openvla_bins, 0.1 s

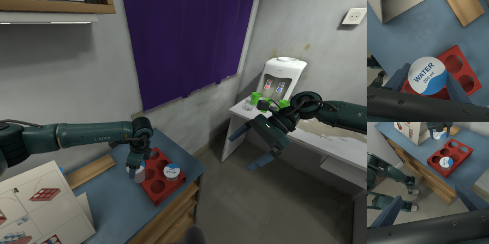R 182 92 440, -69 65 33, -15 -58 80, 110. L -193 181 564, -29 77 57, 6 -58 81, 72. Base. Camera 1385, 0 -81 -59

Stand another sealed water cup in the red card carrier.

128 128 128 128 128 128 255 144 132 124 128 128 128 159 128 128 128
